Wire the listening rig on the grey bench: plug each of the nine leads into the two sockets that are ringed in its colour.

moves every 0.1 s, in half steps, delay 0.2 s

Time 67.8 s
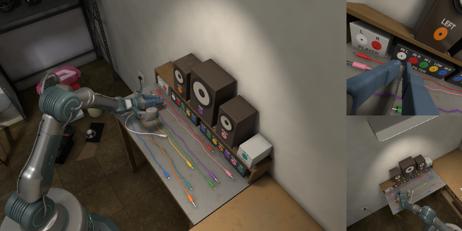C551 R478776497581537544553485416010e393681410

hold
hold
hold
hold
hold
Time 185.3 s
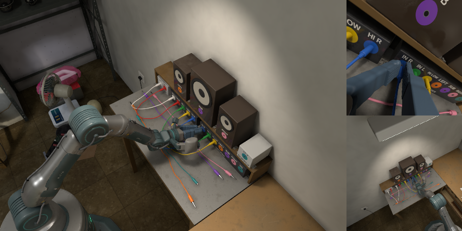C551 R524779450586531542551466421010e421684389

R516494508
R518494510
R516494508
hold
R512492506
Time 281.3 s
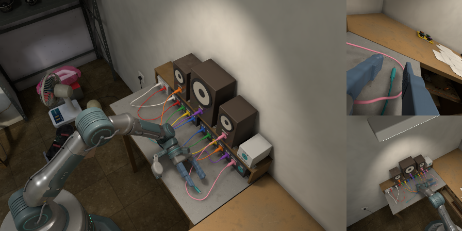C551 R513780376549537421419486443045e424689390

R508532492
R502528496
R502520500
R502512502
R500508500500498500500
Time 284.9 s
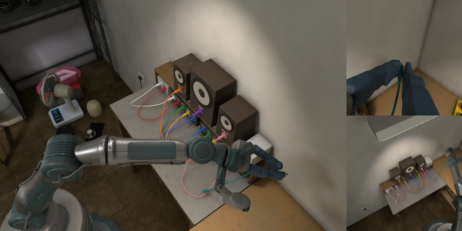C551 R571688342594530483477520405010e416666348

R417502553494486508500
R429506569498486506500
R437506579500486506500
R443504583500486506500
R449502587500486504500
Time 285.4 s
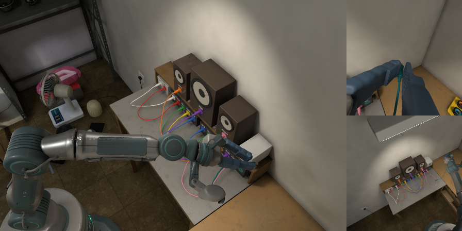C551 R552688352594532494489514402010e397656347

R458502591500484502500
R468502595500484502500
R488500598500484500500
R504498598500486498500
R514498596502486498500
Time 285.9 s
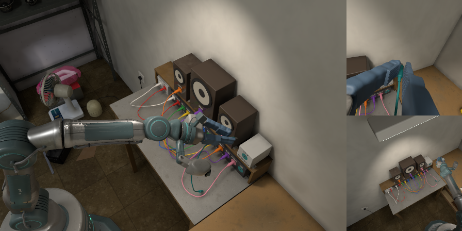C551 R540689378593535507503513401010e388653351

R514498594502486498500
R498496592502486498500
R478496592500484498500
R462494589500484498500
R455498587500484500500
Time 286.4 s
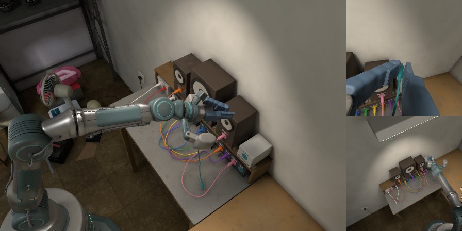C551 R542689404592534519515514402010e394656357

R451500585500482500500
R447500577498482498500
R441498549498484498500
R436498513498486500500
R439498467496492498500
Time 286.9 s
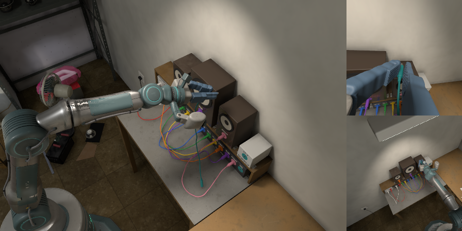C551 R530688427589533533530512405010e390655361

R447500433494496496500
R463500415494500496500
R478500408494502494500
R494498404494502492500
R506496404494504490500
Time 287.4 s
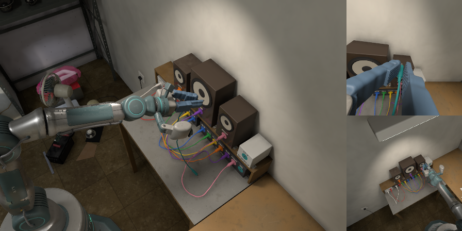C551 R517688413588531536536507407010e376650353

R520496406494504490500
R528498408492504488500
R521518418492504492500
R509540430492502496500
R495574448490496500500
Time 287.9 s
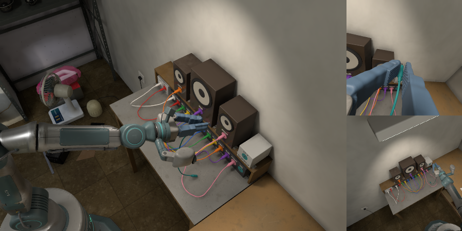C551 R521689388591525532534498406010e371649347

R489602462490492504500
R490620472490492506500
R498628478490494508500
R508630484492494508500
R516628488494494508500
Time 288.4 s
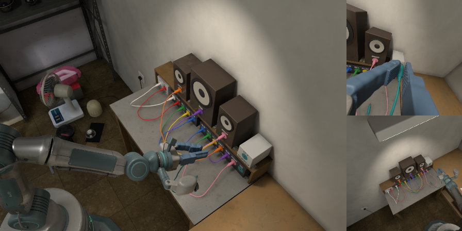C551 R520715376589530534539490408010e378650346

R526626494494494508500
R538622503494494508500
R550616513496494506500
R560610521498494504500
R569598531498494502500
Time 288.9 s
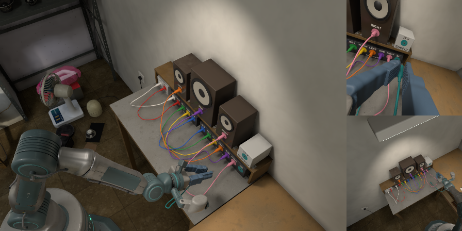C551 R527746374585538537544488411010e402658346

R577588539498494500500
R579570545500494496500
R575552547500494494500
R555530537500496496500
R532514525500498496500
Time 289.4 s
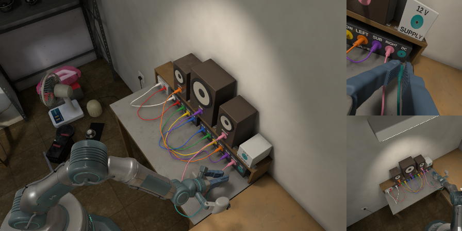C551 R547773383582540542550487414010e429678350

R512500512
R502496504
hold
hold
hold
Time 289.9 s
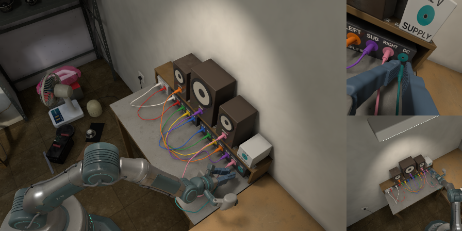C551 R556779389582537543551486415010e436686353

hold
R500496504
hold
R498496502
hold
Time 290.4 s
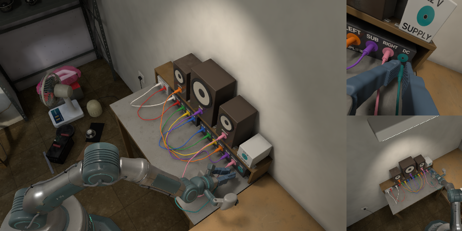C551 R556778389582537543551486415010e436686353

hold
R506494502500498500500
R512492506
R516494508
R516498512
R514502512
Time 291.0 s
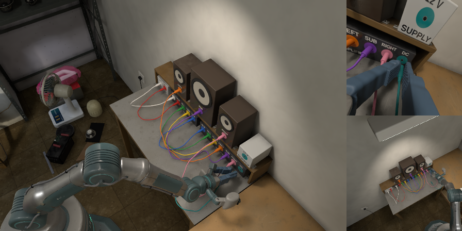C551 R558778390582538544552486416010e437686353

R512502510
R508504506
R506502506
R504498506
R502494504
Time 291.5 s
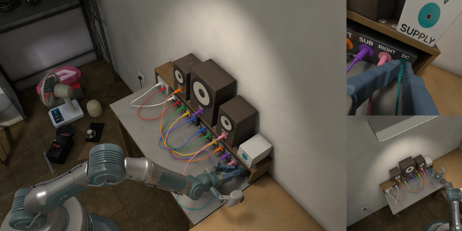C551 R562779392582538544552486416010e439690355

hold
hold
R508494508
R514494512
R516494514
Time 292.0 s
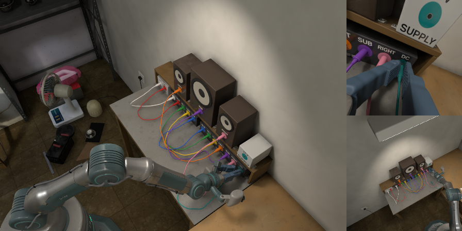C551 R562779393581538544552486416010e439690355

R516494514502498498500
hold
R510494508
hold
hold
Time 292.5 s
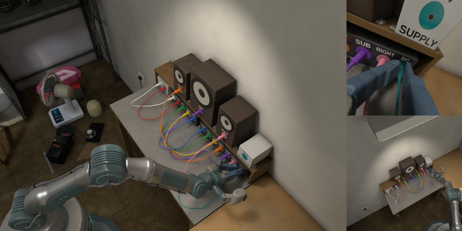C551 R564779394581539545553486416010e440692355

R514494510
R516494512
hold
R514492512
R508490508
R500490502502500496510
R498488502502500496509
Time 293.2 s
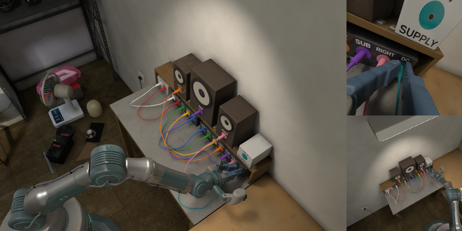C551 R564779394580539545553486416009e440692355

hold
R498490502
hold
hold
hold
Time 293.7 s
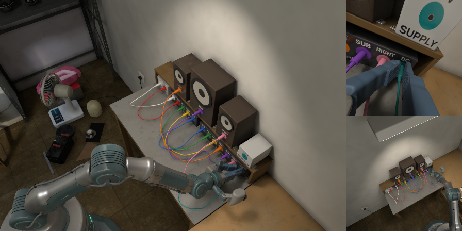C551 R564779394581538545553486416010e440691355

hold
hold
hold
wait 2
R492484496
R482468492
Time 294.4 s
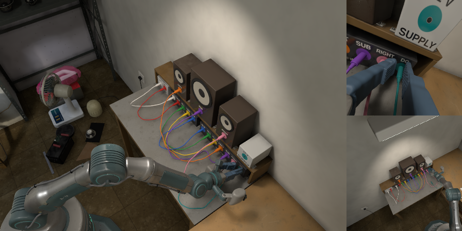C551 R564778394581537545553486416019e440691355

R466444483
R450428475500500500528
R429420467
R413424463502500502500
R397442460
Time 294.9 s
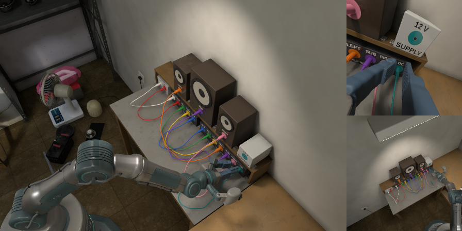C551 R555766389581537545553486416020e432681353

R387464462502500502500
R383494468504500502500
R386522478504500504500
R402552490504500504500
R422570501504498502500
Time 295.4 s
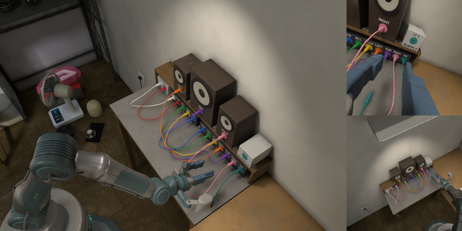C551 R527756380581537545552489415047e411663347

R452582513504498502500
R478580520
R494562518
R502536512
R502514504
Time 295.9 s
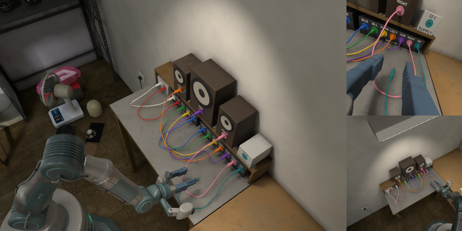C551 R513776382580537547553493415047e416666348

R500504500
hold
hold
R506502510498502500472
R514510518496502498500
R516522522492502496500
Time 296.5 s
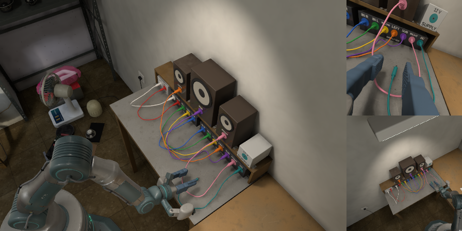C551 R513779383580537547553493415047e420670349

R514530518492502496500
R506530510494502496500
R500528504
R498520502
R496512504
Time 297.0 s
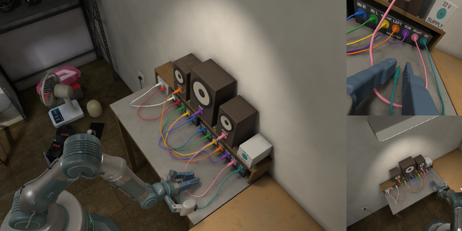C551 R517785387582538543551487415019e426675354

hold
R498510502498500502483
hold
hold
hold
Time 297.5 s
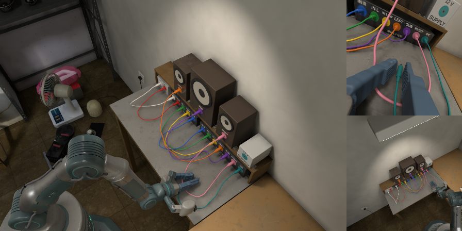C551 R517788388582537543551487415017e427677354

hold
hold
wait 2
R498494494
R498476492
R496438486500500500500
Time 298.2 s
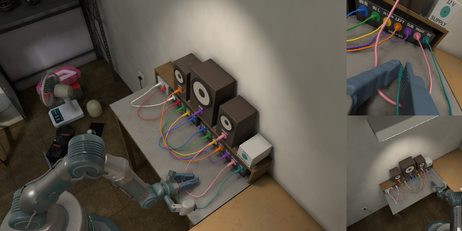C551 R517788388582537543551486415010e428677355

R496408478
R509398468
R529400466502502498500
R558410475
R582422491500504498500
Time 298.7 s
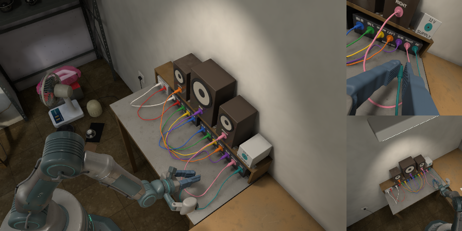C551 R517772383582537543551486415010e415666350

R602436508500504498500
R608450524
R603466532500502498500
R591478536500502496500
R563490531
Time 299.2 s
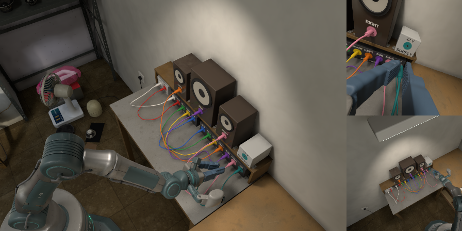C551 R540753382583536542549487414010e415666349

R536498523
R514498512
hold
hold
hold
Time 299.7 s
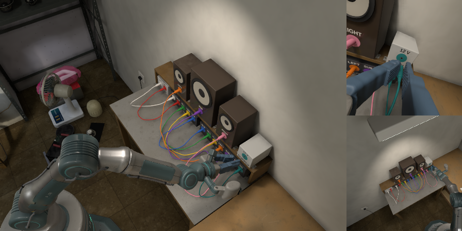C551 R556750389584535541548486413010e424673352

hold
R498500502
hold
hold
R496498500
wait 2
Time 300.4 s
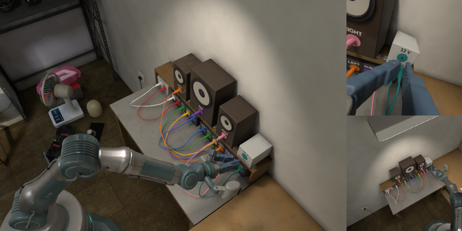C551 R556751389584535541548486413010e424673352

R506492504
R516488508500498502500
R518492512
R516496512500498500500
R514502512
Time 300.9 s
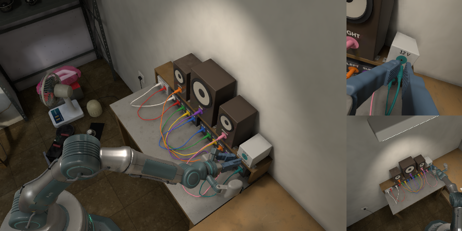C551 R558750390584536542549486414010e425674353

R510504508
R508502506
R506500506
R506500504
R504496502
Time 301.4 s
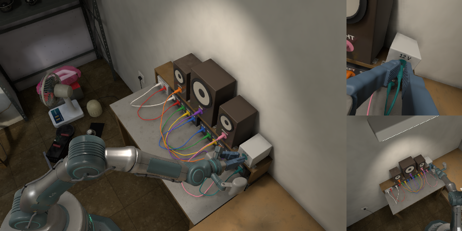C551 R562751393583536542550487414010e428677354

R502496502
hold
hold
R510496506
R516496512
R516496512
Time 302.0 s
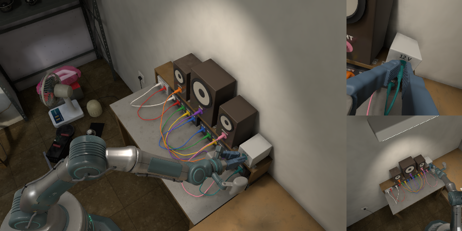C551 R562751393583536542550487414010e428677354

R518496512
R518496512
hold
hold
R514496510
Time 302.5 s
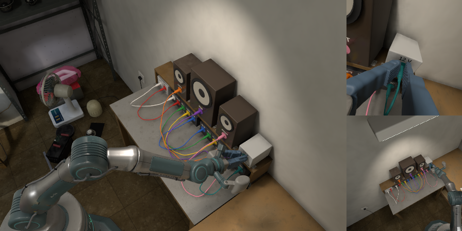C551 R564751394583537542550487414010e430679355

R516496512
hold
R514494512
R506494506
R500492502502500496510
R498492500502500496509
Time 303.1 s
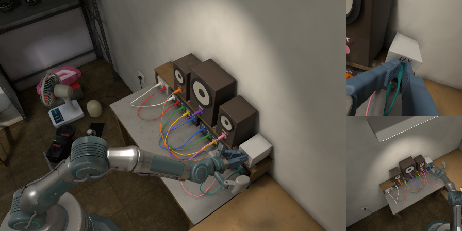C551 R564751394583537542550487414010e430679355

hold
hold
hold
hold
R486488496
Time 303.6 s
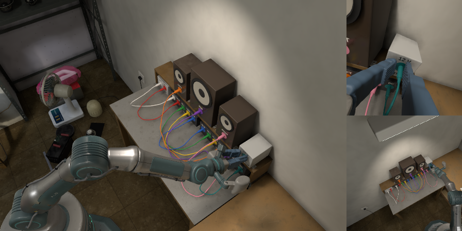C551 R564751394583536543550486414019e429678355

R470480485
R447470469
R427464455500502502540
R409460442500500502540
R399460436500500502540
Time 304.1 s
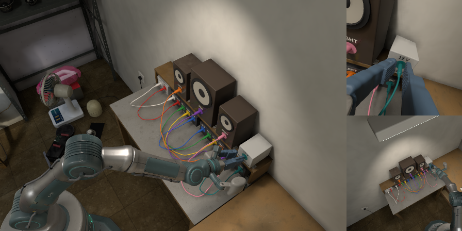C551 R558747391583535543550486414019e424673353

R397464432498500502540
R397464430498500502524
R395466430
R397466432
R405468436
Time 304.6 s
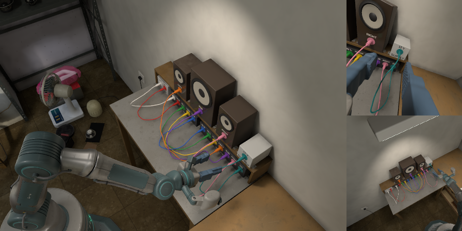C551 R532737373583536542549486414060e401658345

R417474445
R439482461
R462488475
R484494490
R494498498
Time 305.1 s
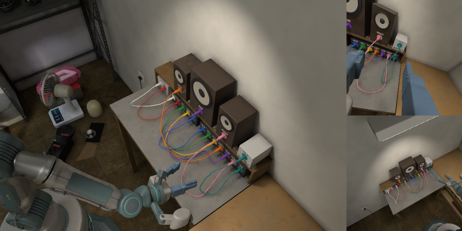C551 R509730358583536542549487414080e379650341

hold
hold
hold
hold
R498496500
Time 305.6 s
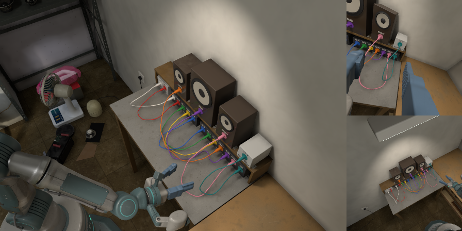C551 R507729356583537542549487414080e377650341

hold
R498496500
hold
hold
hold
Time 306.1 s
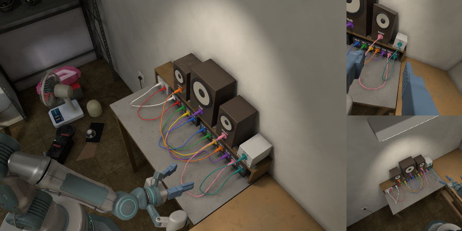C551 R507729356583537542549487414080e377650341

done
